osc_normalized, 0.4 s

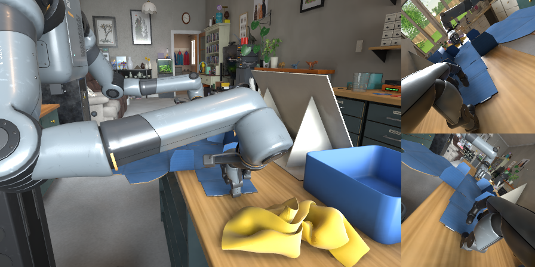R 460 -262 813, 5 22 -97, 17 96 22, 3, tips 18 34 118, 26 64 107, 6 44 73, -13 40 65. L 510 223 806, -1 -24 -97, 3 97 -24, 24, tips 18 -18 107, 27 -75 109, 6 -44 75, -13 -40 66. Base. Camera 251 -753 1096, 25 93 -27, 96 -26 -1

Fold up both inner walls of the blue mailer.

[0.004, -0.001, 0.002, 0.000, 0.000, 0.000, 0.39, -0.004, -0.028, -0.099, 0.000, 0.000, 0.000, 0.000, 0.000, 0.000, 0.000, 0.000, 0.000, 0.004, -0.007, 0.000, 0.000, 0.000, 0.000, 0.46, -0.003, 0.006, 0.000, 0.000, 0.000, 0.000, 0.000, 0.000, 0.000, 0.000, 0.000, 0.000, 0.001, 0.000, 0.005]
